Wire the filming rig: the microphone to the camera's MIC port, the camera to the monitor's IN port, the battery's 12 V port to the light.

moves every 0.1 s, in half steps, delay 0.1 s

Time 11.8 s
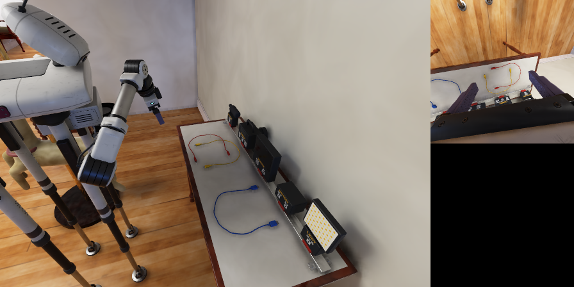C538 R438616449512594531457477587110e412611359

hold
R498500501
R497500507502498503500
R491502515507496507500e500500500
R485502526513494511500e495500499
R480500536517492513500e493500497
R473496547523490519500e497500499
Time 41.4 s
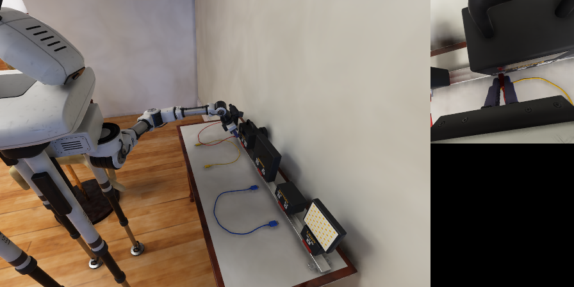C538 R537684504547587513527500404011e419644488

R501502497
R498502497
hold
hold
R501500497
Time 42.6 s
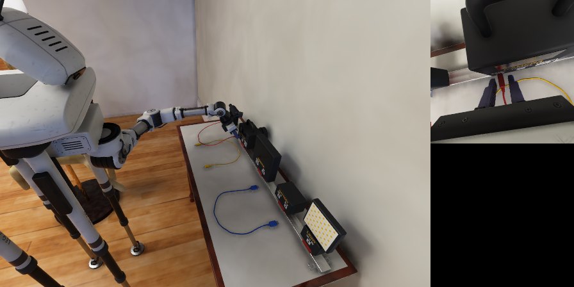C538 R537684504549586513526500404026e418644488

hold
R499500503
hold
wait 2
R489480493
R480458482
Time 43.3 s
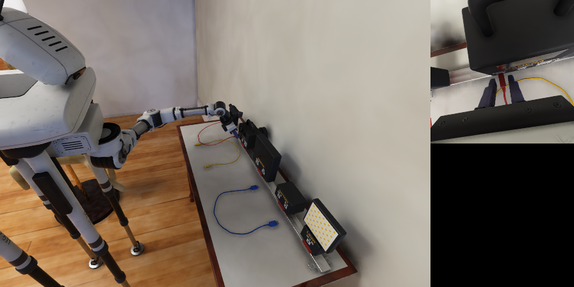C538 R536684504549586513526500404026e417644488

R480450456e481472507
R491458428500500500515
R505474408
R516486399498502501500
R519494397e534488494
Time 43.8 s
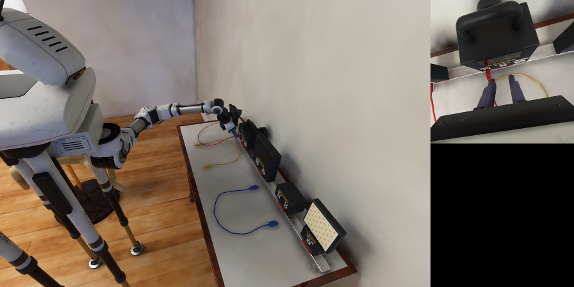C538 R534674488549586514526500404041e417640489

R518496400e535486493
R518500400e539492490
R518506400500502500500e544498487
R520512399e549502484
R518514400500502500500e548502482
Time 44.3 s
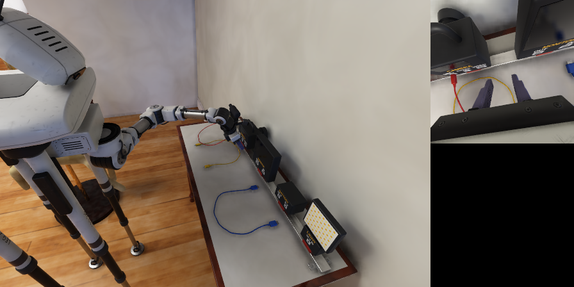C538 R538674461548587513525500403041e427638486

R518520400e551504480
R518520402500502500500e554506477
R518526402e558510472
R519524401e560506468
R518530402498502501500e561512465
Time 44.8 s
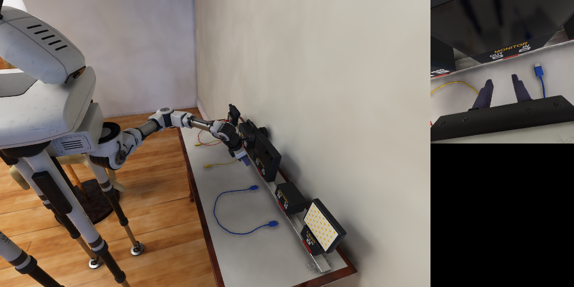C538 R543679435548587512524500403041e442639479

R517530405e556510466
R515524421500502500500
R511518437
R507512465
R502506487
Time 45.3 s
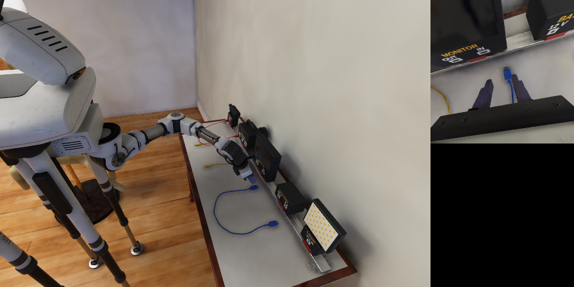C538 R546686414548587511523500403041e453642471

hold
hold
hold
R505512501
R513524502500498500500
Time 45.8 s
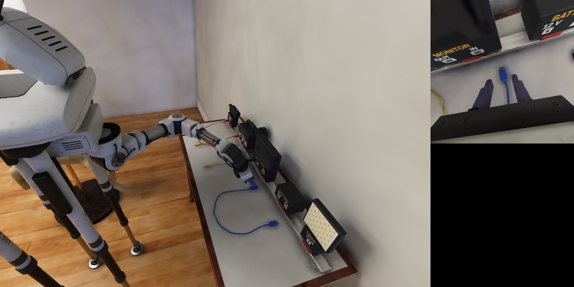C538 R547687414548587511523500403041e453642471

R515536502
R515540502500498500500e504514495
R511536503
R507528503
R505522501
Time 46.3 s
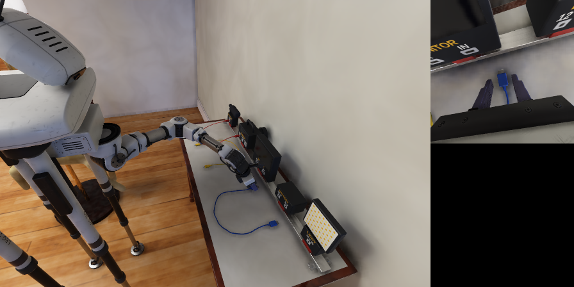C538 R550696415548587512524500403041e455646469

R504520502
hold
R500504500
hold
R500500500499500498460
hold
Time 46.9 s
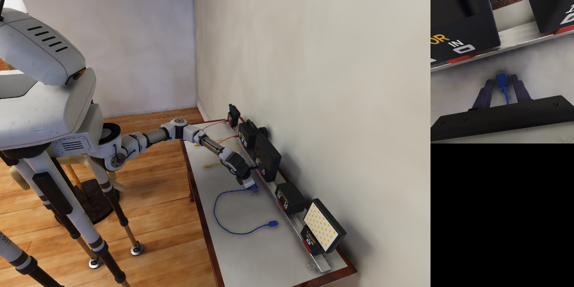C538 R551698415548587512524500403041e455648469

R500500500
hold
hold
hold
hold
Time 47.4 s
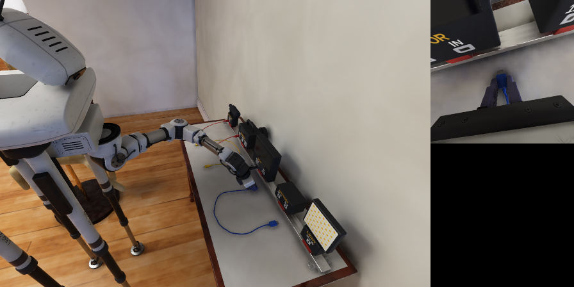C538 R551698415548587512524499403020e454648469

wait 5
R497474499
R492448502
R484432524e484460519
R477430547501498502500
R477442573
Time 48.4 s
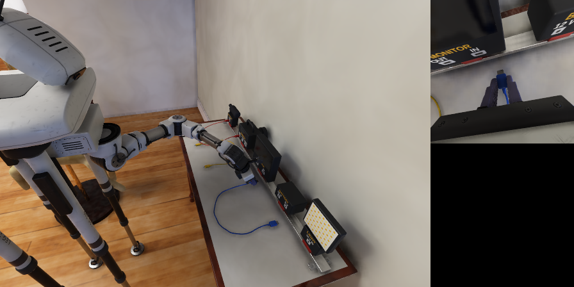C538 R548686420548587512525500403020e451641473

R476460587
R477474596e439492538
R475478597e436488537
R476484599500498500500e437494531
R478494598e443498525
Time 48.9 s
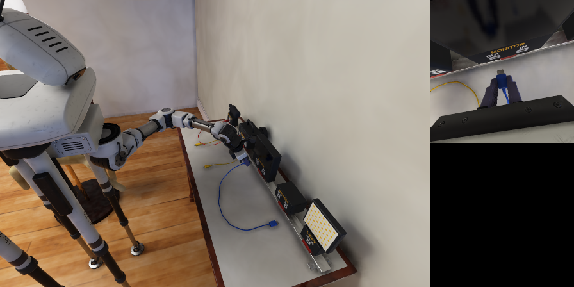C538 R542678444548587513525500403020e435639483

R478502591
R479510581501498502500
R482508567
R487510555
R490510541
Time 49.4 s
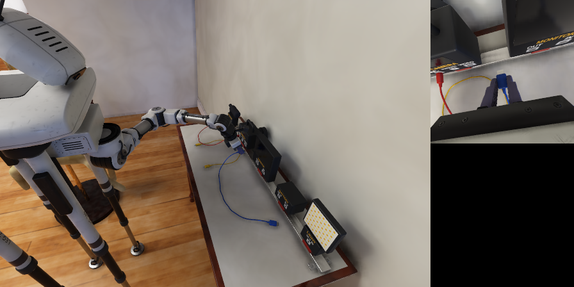C538 R537680464547587513527500404020e424641487

R493508527e486498504
R497504514
R499500505
hold
hold
hold
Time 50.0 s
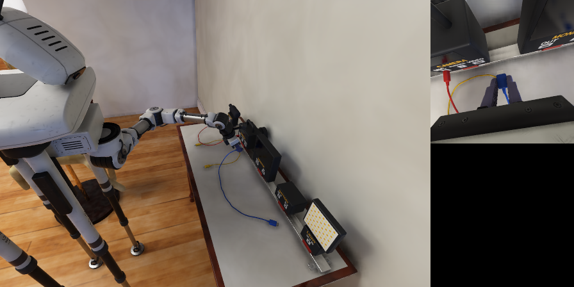C538 R536681468547587513527500404020e422641487

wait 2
R501502513
R502506527
R503510536499500498500
R501510537
R501508537
R502508534
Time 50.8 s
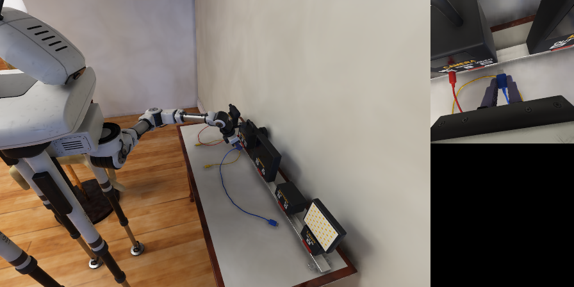C538 R537683475548587513527500404020e420643488

R505508527
R506506522
R508502514
R510500508
R512500504
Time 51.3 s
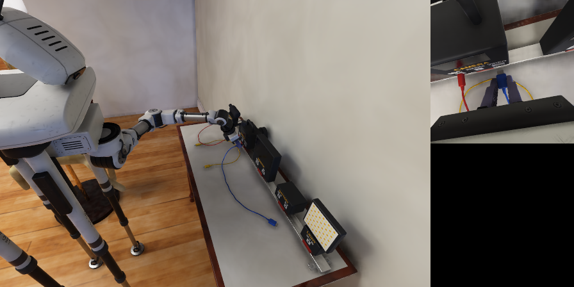C538 R538684481548587513527500404020e421644487

R511500503e511492498
R512500504
R514500503
R514500503
R515500505
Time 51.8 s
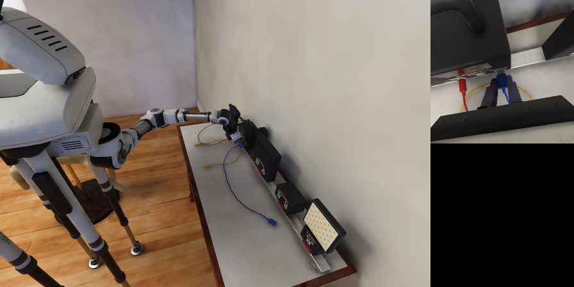C538 R542684482547587513527500404020e424643486

R518500506
R520500506
hold
hold
R508500502
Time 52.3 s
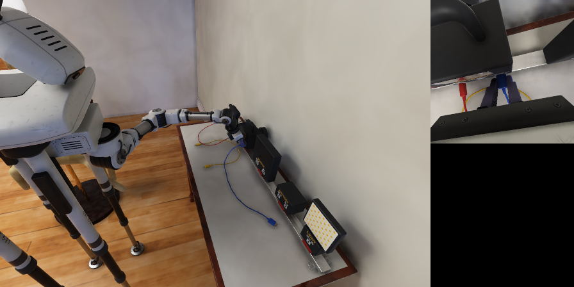C538 R543684483547588513527500404020e426643486

R503500501
R499500498
R496500498
hold
R496498498
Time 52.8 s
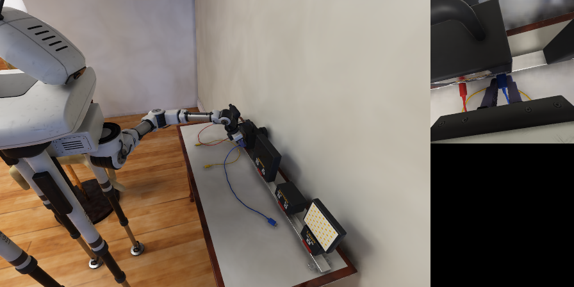C538 R543684483548586513527500404020e425643486

hold
hold
R499498498
R500498500498500501515
hold
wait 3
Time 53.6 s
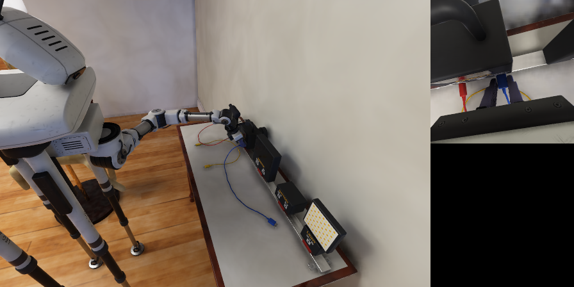C538 R543684482548587513527499404035e425643486

hold
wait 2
R489478493
R480456479500504500500e484474508
R485450448500512500500e491472505
R498460417500520500506e509478499
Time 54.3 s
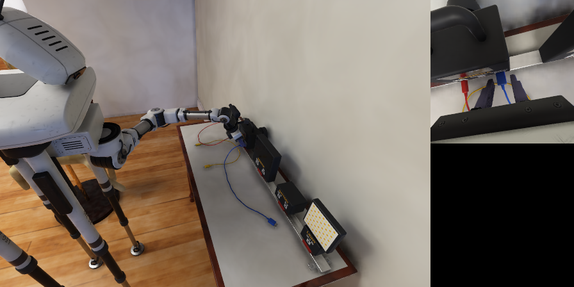C538 R540678480548587512525499403035e423639487

R514476396500526500500e528490492
R519486390500530500500e539494488
R524492389498530501500e544496485
R523494388498530501500e550496481
R523498388500530500500e549502480
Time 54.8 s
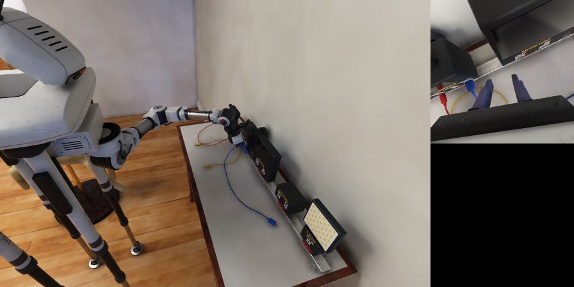C538 R544673452549587500501499400041e432637484

R523502388500530500500e549504477
R524508389500530500500e554504474
R524512389500530500500e554504469
R524514389500530500500e558510465
R524512389500530500500e555502464
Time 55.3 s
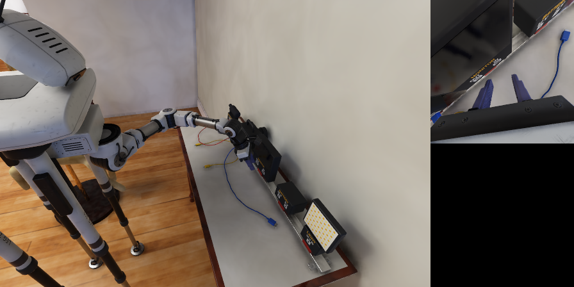C538 R550674423548587487474500403041e446638476

R519522390498530501500e556510461
R522522390498530501500e556510457
R520522391500530500500e555514452
R520524391500528500500e555512448
R521528393500528500500e554514443
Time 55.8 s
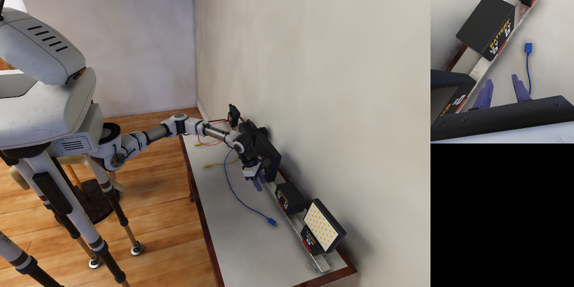C538 R555680394542587475449499414041e461641464

R521526396500528500500e552514440
R517522410500524500500e544512445
R514518431499518498500e532510457
R508512463499510498500e515504479
R502504487e506504491
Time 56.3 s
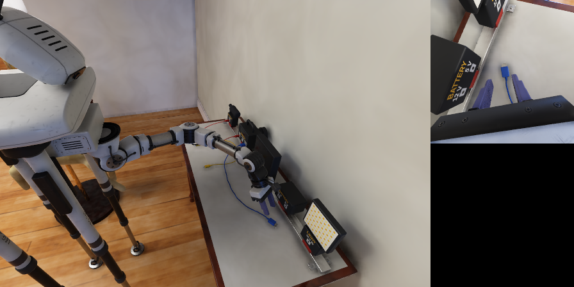C538 R559686371536587466432499426041e471644452

hold
R500498500500500500500
hold
hold
R503512498500502500500
R509526495
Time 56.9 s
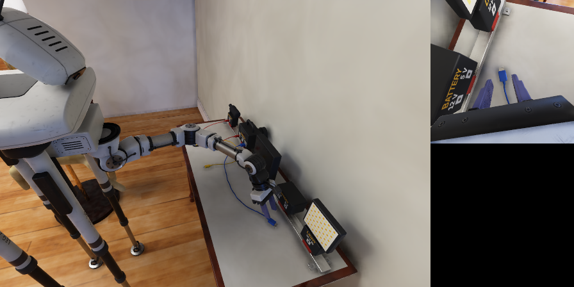C538 R559686371536587466432499427041e472644452

R509538492500502500500
R509540492
R507536493500502500500
R506528494e503506493
R503522498
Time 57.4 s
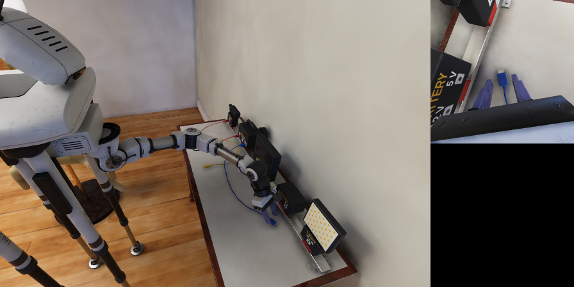C538 R561695369535587466430499428041e473649449

R502516499
R502510499
hold
hold
R499500498502500499460
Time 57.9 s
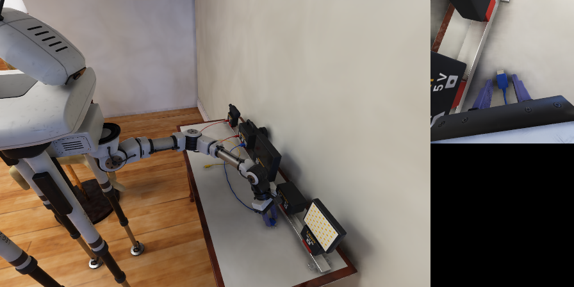C538 R562698368535587466430500428041e473649448

hold
R500500500500500500500
hold
hold
hold
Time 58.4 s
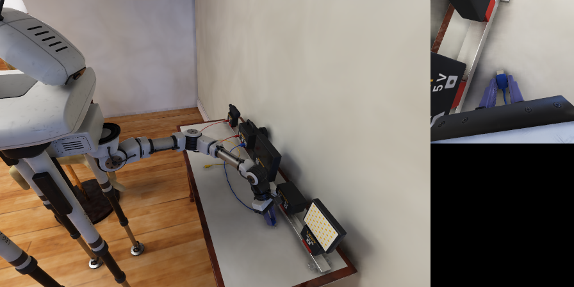C538 R562698368535587466430500428020e473649448

hold
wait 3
R498474504
R493446511500496500500
R486426534500482500500
R483426560500468500500e473456547
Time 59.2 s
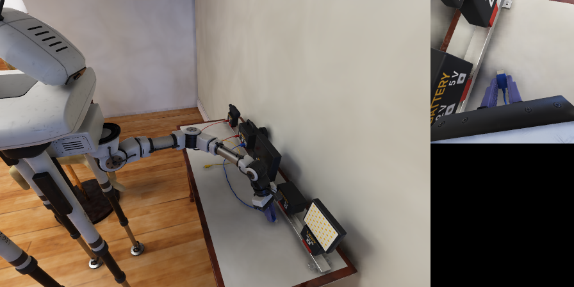C538 R560689371537587468434500425020e471645451

R481440580500456500500e467458550
R480460587500448500500e464472548
R481476584500446500500e463480544
R482488581500444500500e468482536
R482494579500444500500
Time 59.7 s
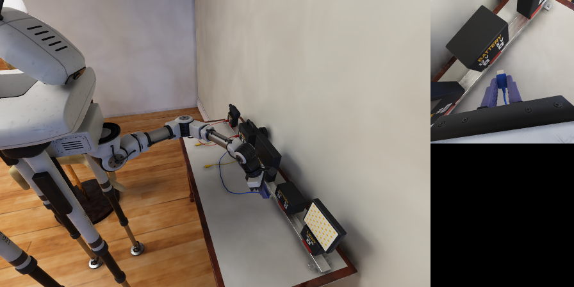C538 R556679393547587487474500403020e463638463

R483500576500444500500
R483506569500446500500
R485508563500450500500e487492513
R488508549500458500500
R491506536503468501500
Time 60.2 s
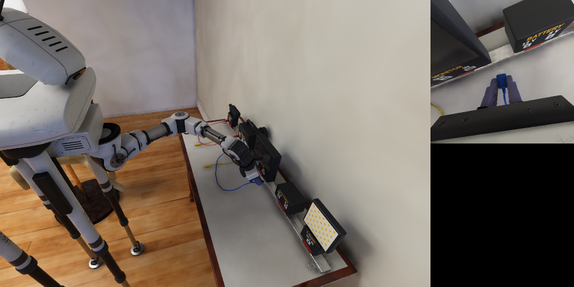C538 R552680410548587509519499402020e458637468

R494504518
R499502505500494500500
hold
R500500500
hold
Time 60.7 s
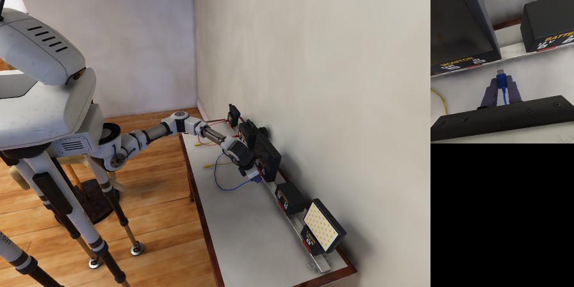C538 R551681412547587513527500404020e458637468

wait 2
R502504511
R503506524
R503510536501502502500
R502510538
R501510537499500503500
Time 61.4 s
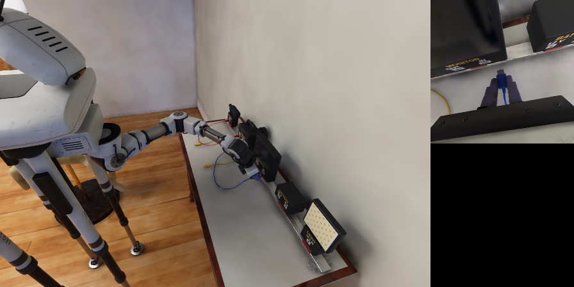C538 R552682419547587513526500404020e455638470

R502510534
R505508527e487496510
R506506522e495498503
R508502514e500498500
R510502508
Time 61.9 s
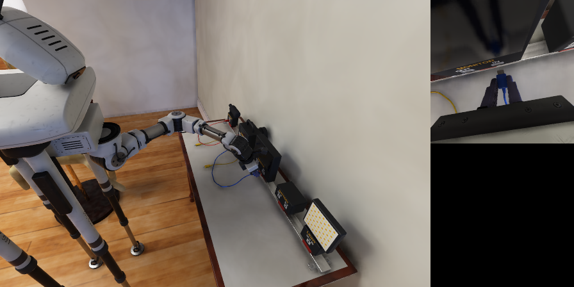C538 R553684425546588513527500404020e453639472

R512502504
R513498502
R514500503
R515500505
R515500505
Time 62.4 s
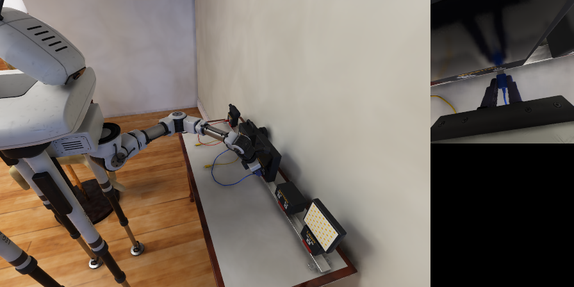C538 R556684426546588513527500404020e455639470

R515500505
R519500505
R520500506
R519500505
hold
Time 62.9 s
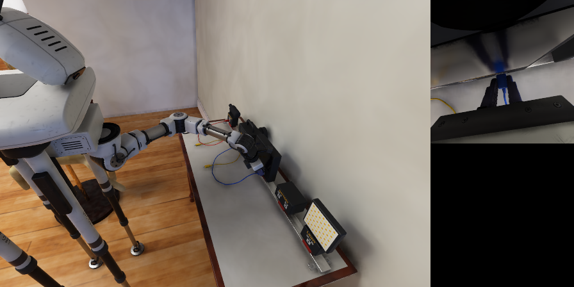C538 R558684427544589513527500404020e456639469

R508500502
R503500501
R497500499
R496500498
R496500498
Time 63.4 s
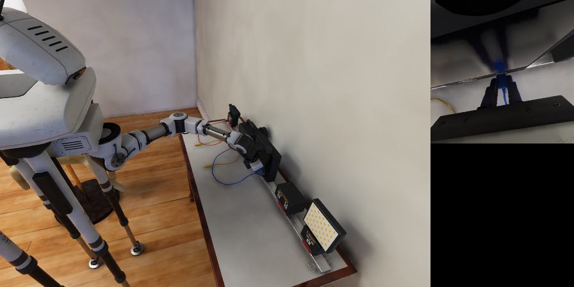C538 R558684427546588513527500404020e455639470

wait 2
R499500498
R500500500499500503515
hold
R500500500500500500500
hold
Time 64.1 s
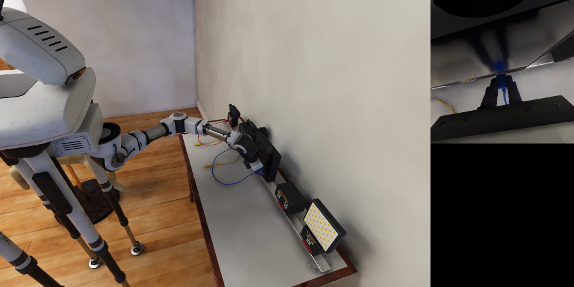C538 R558684427546588513527500404020e456639470

hold
hold
hold
hold
R486478497500504500500e494484506
R471456494500510500500e482476516
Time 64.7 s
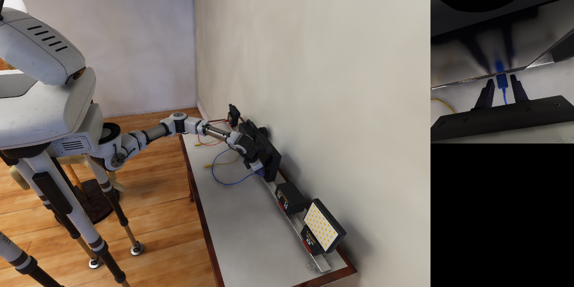C538 R558683427546588512526500403035e455638470

R460448499500530500500e459480532
R452462506500552500497e440494544
R452476510500564500500e433506543
R455488511500568500500e439514535
R460492511497570499500
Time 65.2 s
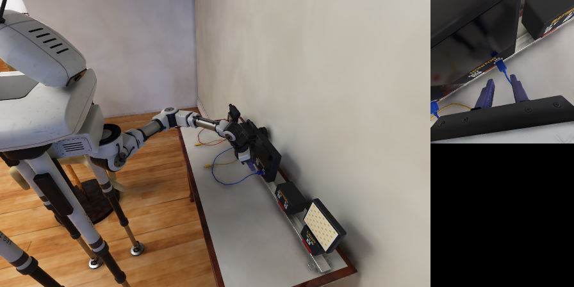C538 R546673428548587492482501402032e441637480

R459500513497568499500
R460496515497568499500
R456496513500568500500
R454498514500568500500e476518507
R454502514498568501500e486514504
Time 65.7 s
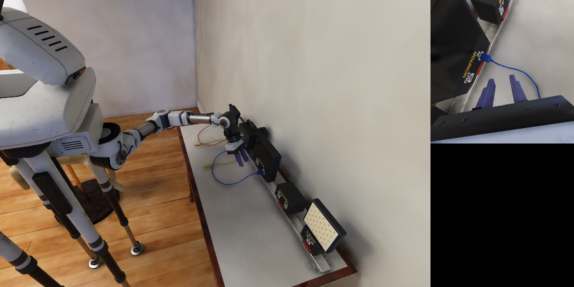C538 R535673432535587465429500430032e432644484

R454504516498568501500e489516502
R454508516497568499500e499514498
R452510518497568499500
R453510519500568500500
R453512519500568500500
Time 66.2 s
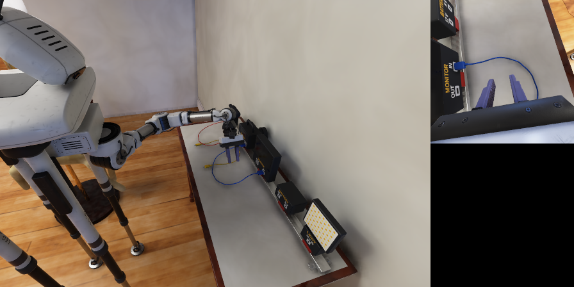C538 R523675437509586450401500483032e431647483

R453512519498568501500e517496494
R451514520498568501500e514490496
R451516523499568503500e512466500
R452518525499568503500e511444503
R453516526498568501500e511428503
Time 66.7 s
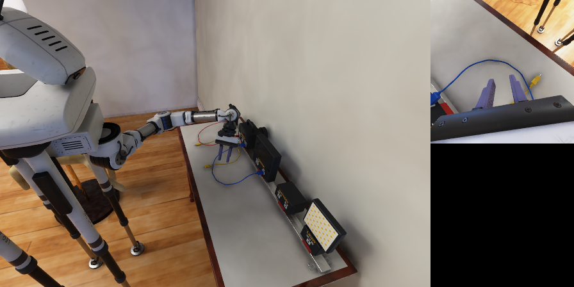C538 R510679442477585453410500543032e434641483

R453518526498568501500e508428502
R454518528498568501500e511428495
R454520528499568503500e509428492
R455520530499566503500e510430489
R463516525498556501500e506452491
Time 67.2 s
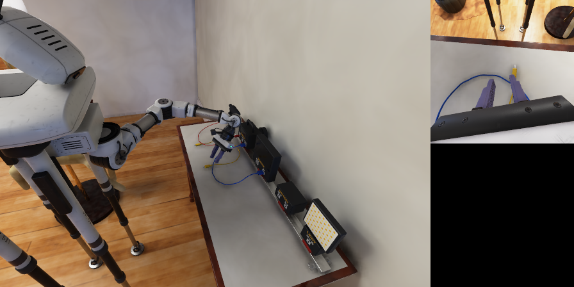C538 R498684450453585474451500587032e437623482

R472512519500544500500
R484508512500526500500
hold
hold
hold
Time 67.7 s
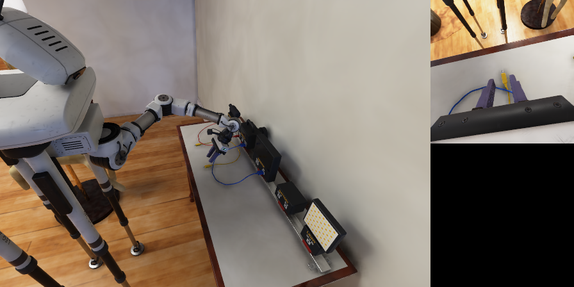C538 R494686452449584484470500596032e437621481

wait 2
R497514499500498500500
R495528499
R492538498501496502500
R492540498
R493536497500498500500e495514503
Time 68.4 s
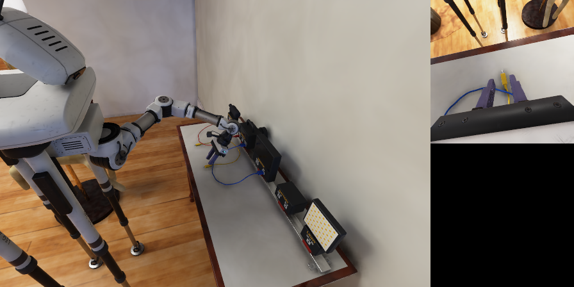C538 R493693452449584483468500595032e436625482

R496528498e498506501
R496522498
R496518498
R497512499
hold
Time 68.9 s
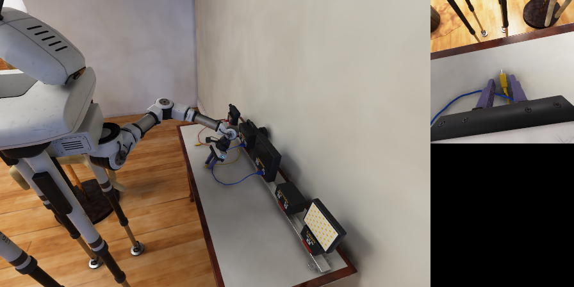C538 R492698451449584483468500595032e436627482

hold
R500500500500500500468
hold
hold
hold
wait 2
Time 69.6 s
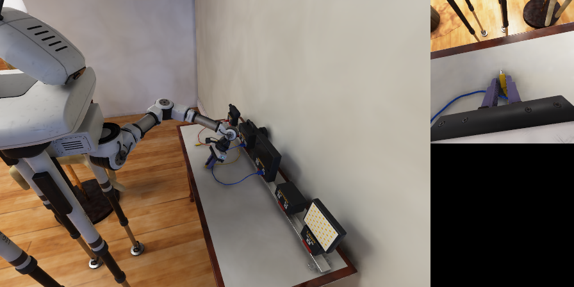C538 R492698452449584483468500595012e436627482

hold
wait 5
R505472501
R511444495500496500500
R520428471500486500500e509464492
R526428442500476500500e516462488
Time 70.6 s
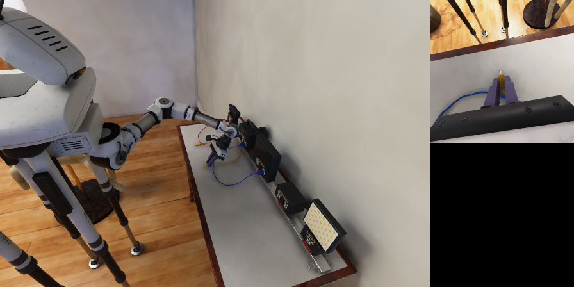C538 R493691451450584482466500594012e436623482

R531442413500466500500e518472487
R532458399500460500500e518480487
R532466391500456500500e522488486
R534466390499456498500e522486486
R535466392499456498500e519482486
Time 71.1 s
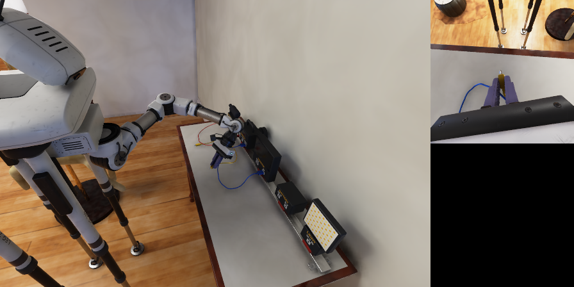C538 R501678427458584467437499578012e442617478

R535468392499456498500e520478483
R535468392499456498500e522480482
R535466392500456500500e522474479
R535466392499454498500e525470475
R536468394499454498500e527480474
